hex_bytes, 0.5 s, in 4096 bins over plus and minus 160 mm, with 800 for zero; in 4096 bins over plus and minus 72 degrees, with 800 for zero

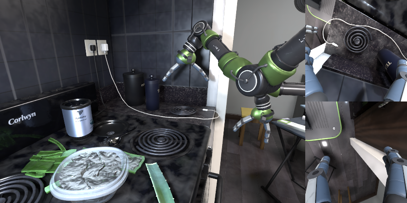R 472 436 788, -27 96 11, -88 -29 36, 126, tips 0 -75 146, 12 74 147, -12 74 147. L 154 178 852, 0 100 0, -100 0 6, 126, tips 0 102 127, 12 -101 129, -12 -101 129. Camera 1254, -1 31 95, 100 3 0

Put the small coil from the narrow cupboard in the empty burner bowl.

801765A088008008000008008008008008008008008008007FF7FDA1A800800800000800800800800800800800800800
